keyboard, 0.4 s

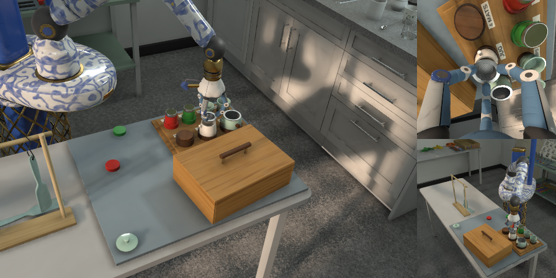R 55 848 1152, 0 100 0, 42 0 91, 41, tips 0 -29 146, 26 15 146, -24 13 146. Base. Camera 979, 4 64 77, 100 -6 0

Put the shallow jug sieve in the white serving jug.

> d1 f21 w1 x15
